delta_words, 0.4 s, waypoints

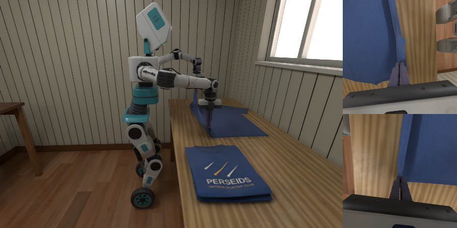R 229 432 960, 0 100 0, 100 0 2, 4. L 214 336 1448, 1 100 0, -100 1 -2, 3. Base. Camera 507, 0 35 94, 100 0 0

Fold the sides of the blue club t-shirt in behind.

R left 5 away 30 ccw 4 close 4 L left 40 away 30 ccw 4 close 3 B524499460
